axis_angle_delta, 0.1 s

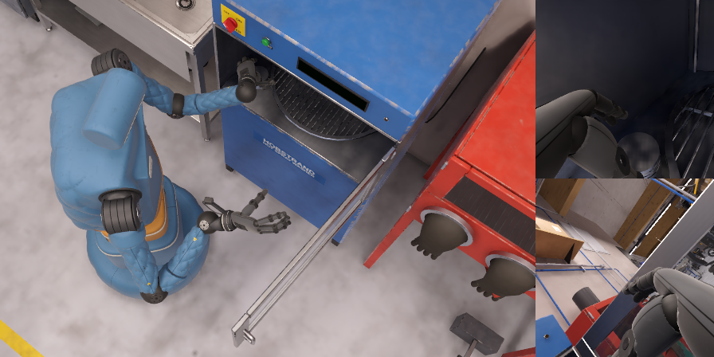R 512 -275 1145, 88 43 17, 34 -85 39, 96, tips 17 -13 122, 29 106 124, 6 107 125, -18 107 121. L 557 329 903, 39 28 -88, 25 -95 -19, 94, tips 17 9 123, 29 -101 125, 6 -103 125, -18 -103 121. Camera 348 -823 2779, 9 36 -93, 99 -15 4

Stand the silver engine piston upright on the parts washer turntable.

right position: 0.0 0.0 0.0; rotation: -0.21 -0.97 -0.13 0.1
left position: 0.4 1.6 -2.9; rotation: -0.34 -0.70 -0.63 0.1; gripper: 9.4; thumb: 0.0 0.0 0.1; index: 0.0 -0.2 -0.1; middle: 0.0 0.0 0.0; ring: 0.0 0.0 0.0
